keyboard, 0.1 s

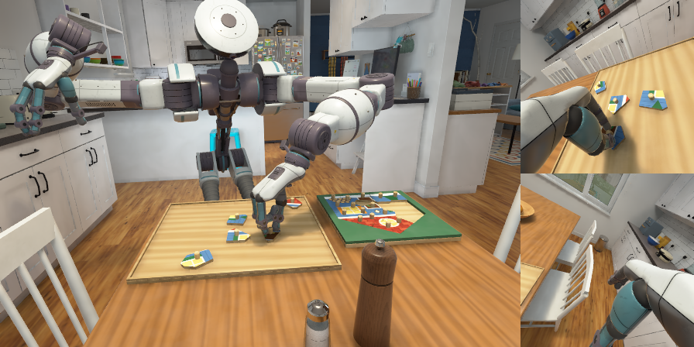R -530 95 781, 0 100 0, -29 0 -96, 119, tips 21 -14 152, 30 130 154, 6 130 155. L 13 370 699, 0 100 1, 81 -1 59, 1, tips 22 -43 153, 24 -74 155, 9 -54 93. Base. Camera 407, -1 31 95, 100 4 0

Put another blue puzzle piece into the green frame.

L> r9 x1 thumb 0 -3 -1 index 0 4 -2 middle 0 0 -2
